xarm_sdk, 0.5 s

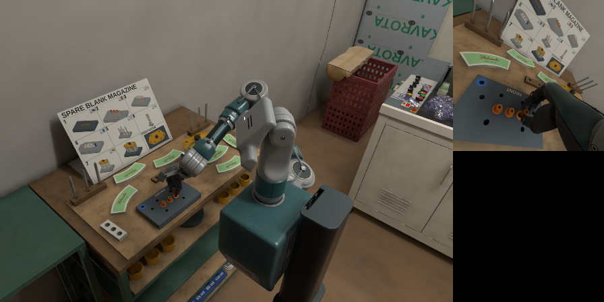R 453 -64 67, 0 0 -100, 96 -28 0, 7, tips 15 34 124, 24 57 126, 6 56 125, -10 43 55, -22 42 51. Base. Camera -206 537 936, 47 -64 -61, -78 -62 5
arm.set_servo_cartesian([453.3, -63.6, 66.9, 180.0, 0.2, 74.0])
arm.set_gripper_position(63)
arm.move_thumb(14.9, 34.4, 124.5)
arm.move_index(24.4, 56.9, 125.8)
arm.move_middle(6.1, 56.1, 125.2)
arm.move_ring(-10.1, 43.4, 55.5)
arm.move_little(-22.0, 42.2, 50.7)
base.move(0.0, 0.0, 0.0)

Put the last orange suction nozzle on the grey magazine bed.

arm.set_servo_cartesian([452.1, -63.3, 61.1, 179.1, -0.6, 74.0])
arm.set_gripper_position(0)
arm.move_thumb(16.9, 52.4, 118.5)
arm.move_index(21.4, 45.9, 121.8)
arm.move_middle(6.3, 49.7, 122.3)
arm.move_ring(-10.2, 43.7, 55.3)
arm.move_little(-21.6, 42.2, 50.6)
